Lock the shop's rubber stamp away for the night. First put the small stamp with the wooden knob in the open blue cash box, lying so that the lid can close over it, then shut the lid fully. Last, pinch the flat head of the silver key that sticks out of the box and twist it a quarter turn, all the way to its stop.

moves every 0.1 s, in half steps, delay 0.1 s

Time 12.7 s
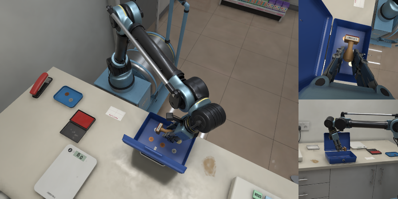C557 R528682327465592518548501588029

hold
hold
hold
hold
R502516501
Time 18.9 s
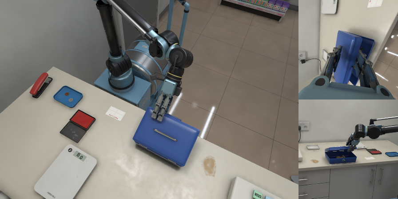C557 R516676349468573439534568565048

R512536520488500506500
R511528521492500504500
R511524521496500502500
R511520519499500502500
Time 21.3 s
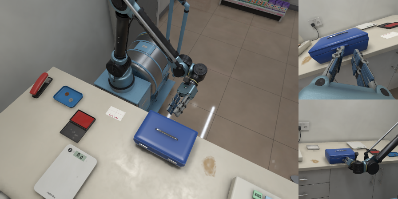C557 R536697365445518419429540557031

R526522495509478563500
R520516498507484549500
R516510500504490534500
R509504502502494517500
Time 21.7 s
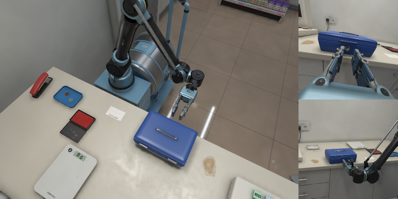C557 R541701364452502412412504548031

hold
hold
hold
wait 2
R499500502
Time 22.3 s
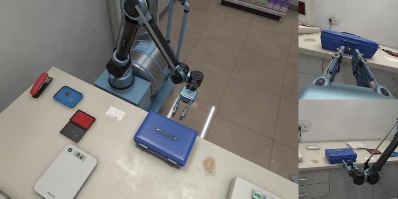C557 R542702364454500411411500546031

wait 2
R502498501
hold
R497496495
R490494484
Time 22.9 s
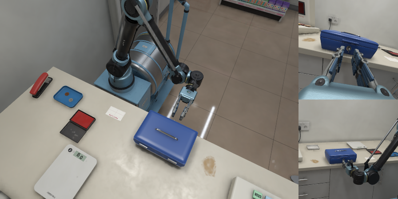C557 R541702363454500411411500546031

R484494475500500500488
R484496472
R484496472
R487498475
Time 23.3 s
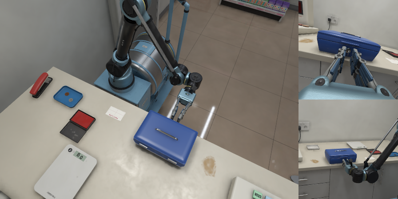C557 R538701359453500412412500547018

R489498481
hold
hold
hold
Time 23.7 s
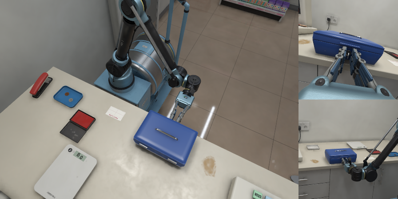C557 R536701355454500411411500546019

R502498501500500500481
hold
hold
hold
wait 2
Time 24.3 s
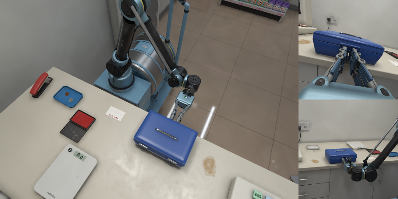C557 R536701355454500411411500546010

hold
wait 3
R502500501487500475500
R502500501473500446500
R502500501460500421500
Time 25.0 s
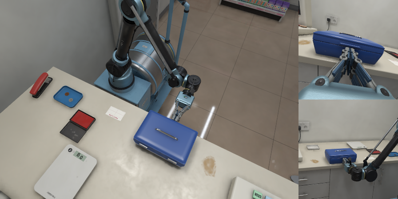C557 R536701355454500411412506546002

R502500501453500407500
R502500501449500399500
R502498501449500399500
R502498501451500406500
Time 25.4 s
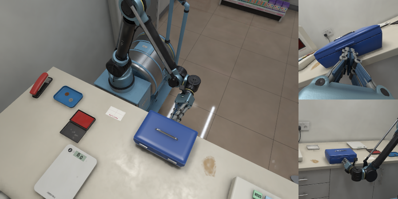C557 R536701355454500411435568534002

R502498501457500416500
R502498501465500432500
R502498501474500449500
R502498501482498468500
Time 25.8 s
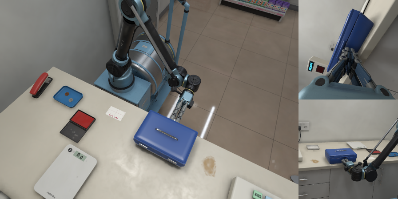C557 R536701355453501412487599507002

R502498501489498481500
R502498501495500491500
hold
hold
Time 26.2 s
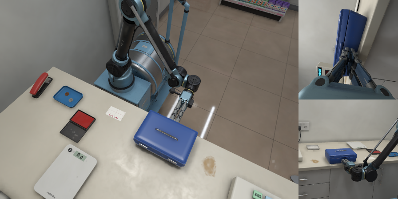C557 R536701355454500411502600499002

R502498501500500497513
hold
hold
R500498503498500499500
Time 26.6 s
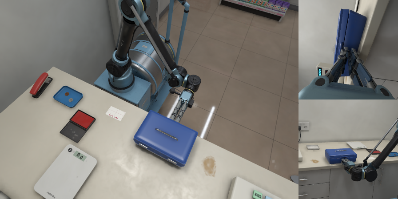C557 R536701354454501411503600499018

R501498506498500499521
R510498520
R519498538
R532496560
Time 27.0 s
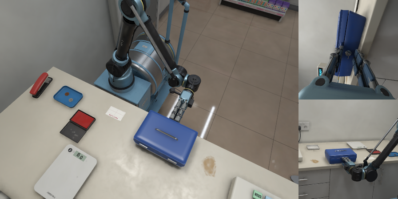C557 R537701356454501411504600498040

R537492572
R535490566
R525492545
R513496523
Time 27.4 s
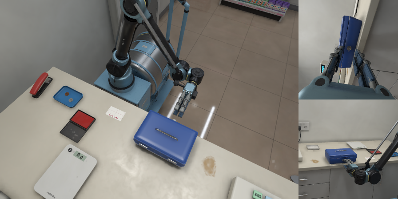C557 R543700368454501411504600498040

R505498509
hold
hold
hold
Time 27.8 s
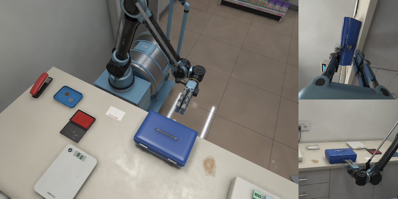C557 R545699371454501411504600498040

hold
hold
hold
hold
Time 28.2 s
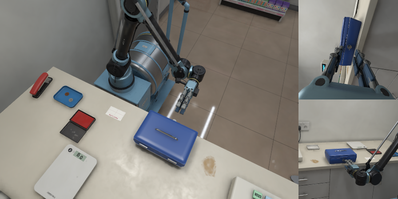C557 R545699371454501411504600498040

hold
hold
hold
hold
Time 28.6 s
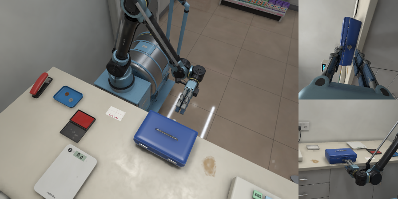C557 R545699371454501411504600498040

done
